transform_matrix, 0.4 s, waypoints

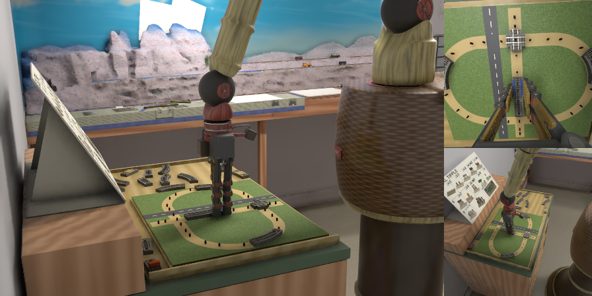R 545 199 43, 1 0 -100, -30 95 -1, 23. Base. Camera 595 1295 468, -5 -97 -25, -100 6 -3
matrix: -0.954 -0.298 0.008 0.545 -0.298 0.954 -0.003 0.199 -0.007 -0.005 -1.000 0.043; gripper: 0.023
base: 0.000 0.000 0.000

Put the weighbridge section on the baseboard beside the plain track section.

matrix: -0.954 -0.298 0.009 0.546 -0.298 0.954 -0.003 0.199 -0.008 -0.005 -1.000 0.043; gripper: 0.038
